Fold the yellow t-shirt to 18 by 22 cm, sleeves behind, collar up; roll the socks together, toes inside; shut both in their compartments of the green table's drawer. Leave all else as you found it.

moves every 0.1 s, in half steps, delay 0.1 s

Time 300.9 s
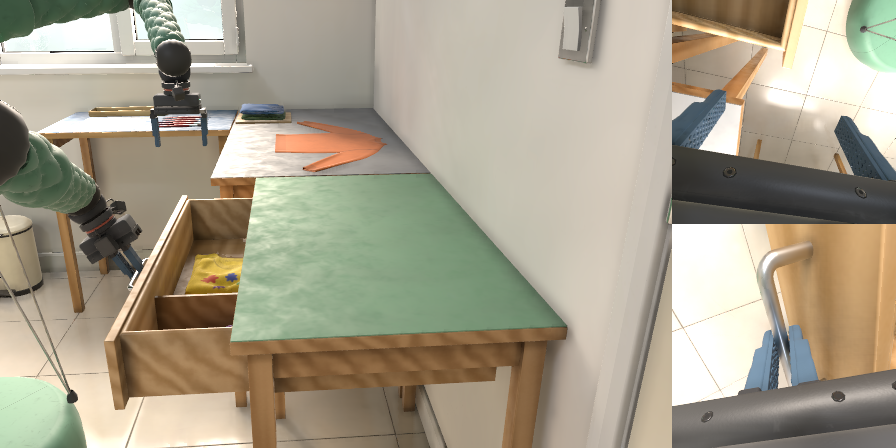C520 R401632527549587504587451508012e396530413 L401581620500600499400500492108e347483725

R552498503502502489500
R552498503502502489500
R555498502501502491500
R555498502501502491500e510492511
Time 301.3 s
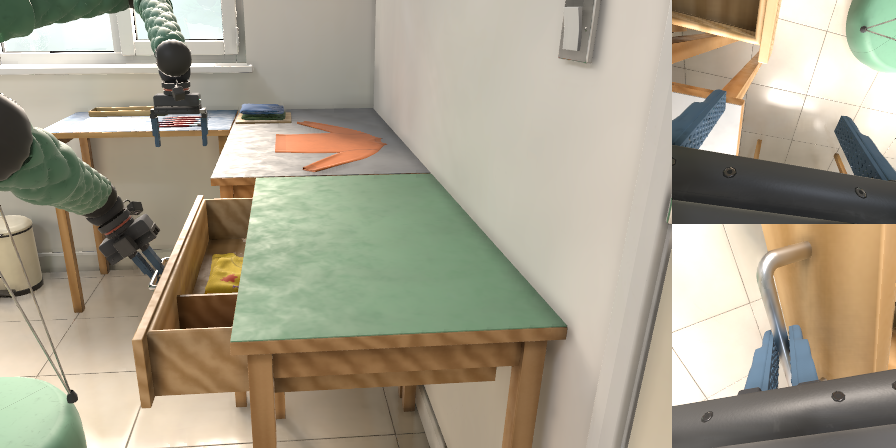C520 R411632528553585504584447508012e396530414 L401581619500600499400500492108e347483725

R555496502501502491500
R550496502501500491500
R548496501502500492500
R550496502502500492500
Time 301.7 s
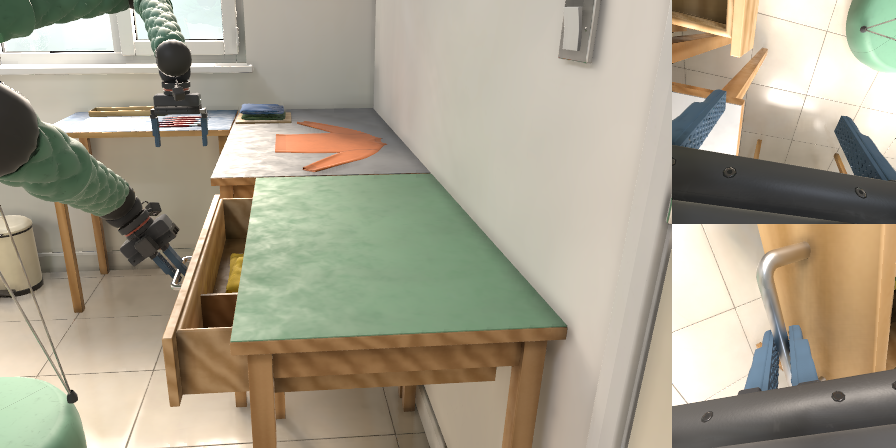C520 R423632529558581505581442507012e397528415 L401581620500600499400500492108e347483725

R548496501501502491500e509498512
R546496501501502491500e510498515
R546496501501502491500e508502514
R543496502502502492500e507500511
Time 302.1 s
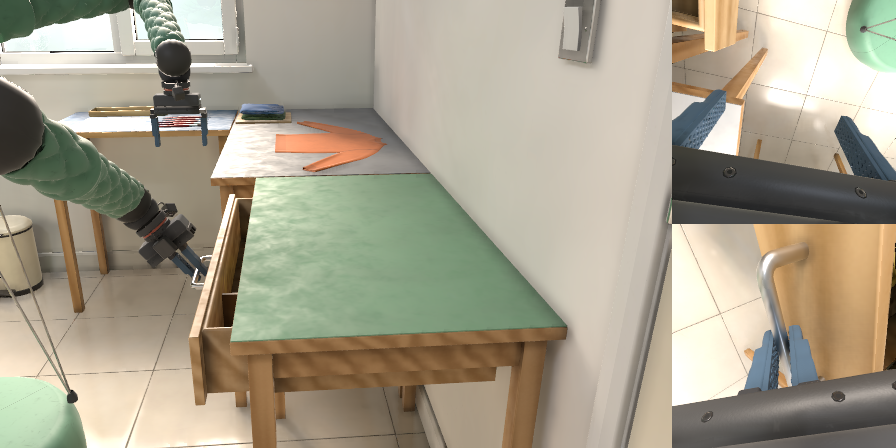C520 R432632530561579505579439507012e399528416 L401581620500600499400500492108e347483725

R539496500
R535496500
R535496500
R531496499
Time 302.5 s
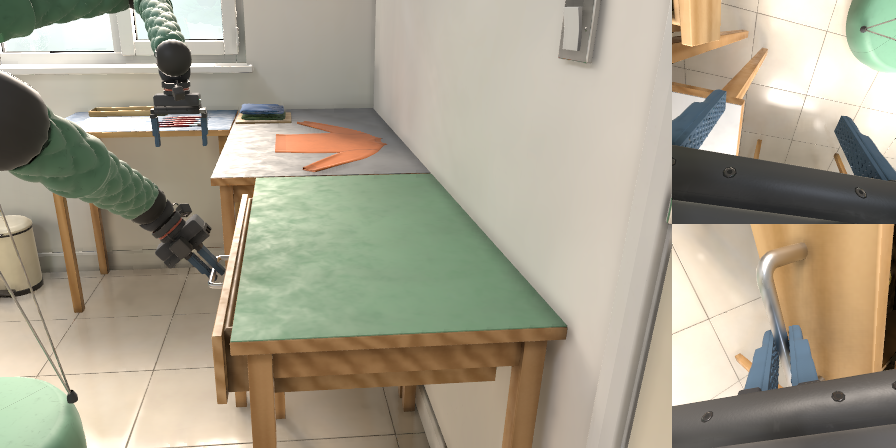C520 R440632530563577506577436507012e400527418 L401581620500600499400500492108e347483725

R528496500
R523496500
R522496499
R520496498
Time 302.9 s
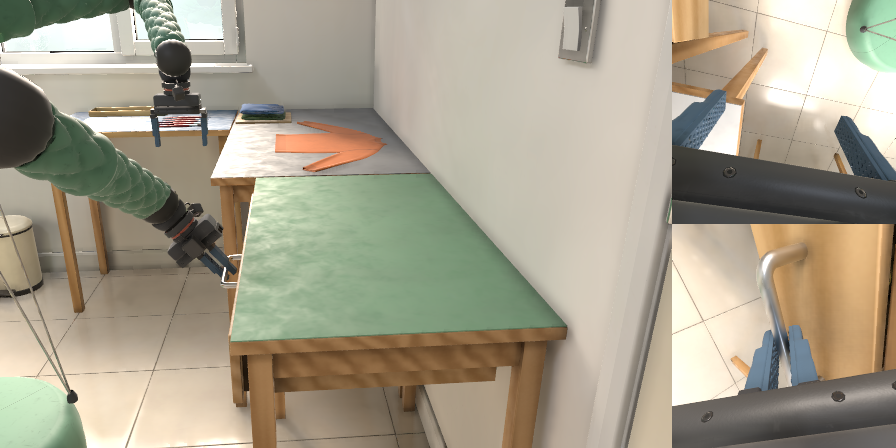C520 R447632531563577506577436507012e401526419 L401581619500600499400500492108e347483725

R515496498
R511496497
R508496498
Re507496511
